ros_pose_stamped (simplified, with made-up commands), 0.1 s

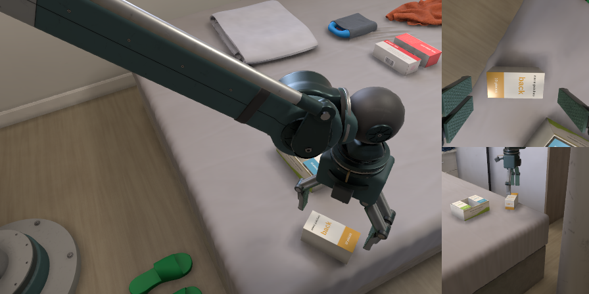R 1107 319 116, 0 0 -100, -97 23 0, 140. Camera 1050 -84 750, -30 61 -73, 93 36 -8
pose: {position: {x: 1.1070, y: 0.3194, z: 0.1157}, orientation: {x: -0.620, y: 0.785, z: 0.001, w: 0.001}}
gripper: {position: 0.1399}

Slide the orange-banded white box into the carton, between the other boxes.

pose: {position: {x: 1.1057, y: 0.3203, z: 0.1077}, orientation: {x: -0.620, y: 0.785, z: 0.001, w: 0.001}}
